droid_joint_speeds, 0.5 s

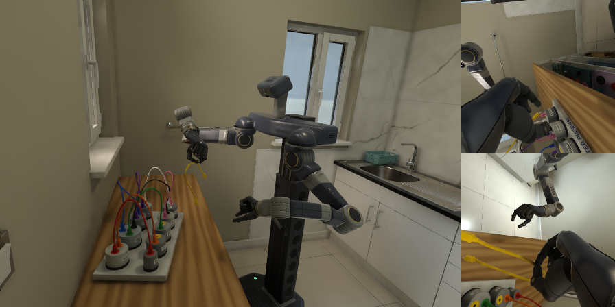R joints 32 91 -61 87 116 -82 -74, 461 -22 1170, 37 26 -89, -57 82 0, 0, tips 17 39 108, 19 53 109, 7 45 63, -10 43 55, -22 42 51. L joints 99 50 -94 114 113 -82 -141, 345 160 981, 60 -58 -55, 69 72 0, 19, tips 15 -23 124, 15 -70 125, 6 -44 74, -10 -40 66, -21 -40 60. Torso joints 601. Base. Camera 887 947 1504, -51 -82 -26, -86 51 6

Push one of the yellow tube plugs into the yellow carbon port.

[0.03, -0.01, 0.01, 0.02, 0.01, -0.01, -0.01, 1.00, 0.000, 0.000, 0.000, 0.000, 0.000, 0.000, 0.000, 0.000, 0.000, 0.000, 0.000, 0.000, 0.000, 0.000, 0.000, -0.01, 0.00, -0.01, 0.03, -0.02, 0.02, 0.03, 0.81, 0.000, 0.000, 0.000, 0.000, 0.000, 0.000, 0.000, 0.000, 0.000, 0.000, 0.000, 0.000, 0.000, 0.000, 0.000, 0.000, 0.062, 0.240, -0.404]
